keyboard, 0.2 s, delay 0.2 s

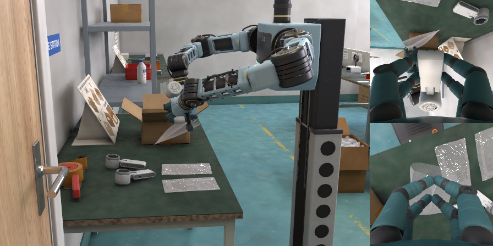R 8 408 1678, 16 97 -16, -23 -12 -96, 0, tips 19 -2 130, 19 10 132, -19 7 132, -19 -6 133. L -26 342 1459, -23 50 83, -96 0 -27, 30, tips 18 22 130, 19 -24 131, -19 -25 131, -19 22 130. Base. Camera 1328, 0 25 97, 100 1 0

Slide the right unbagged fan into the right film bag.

R> a8 r8 s9 k2 e6 l4 middle 0 0 1 L> x15
